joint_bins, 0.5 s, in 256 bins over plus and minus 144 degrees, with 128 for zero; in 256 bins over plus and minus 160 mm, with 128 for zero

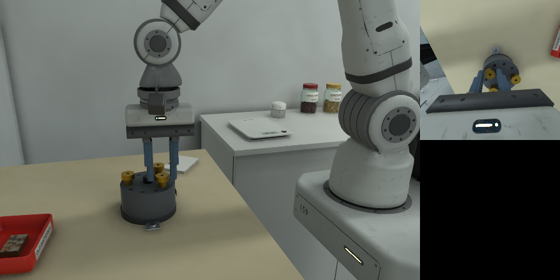R joints 7 13 124 0 43 -91, 465 -51 86, 0 0 -100, 99 -11 0, 29. Torso joints 484. Base. Camera 552 519 343, -28 -90 -32, -96 29 1

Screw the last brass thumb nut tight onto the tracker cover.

128 128 128 128 128 77 68 128 128 128 128
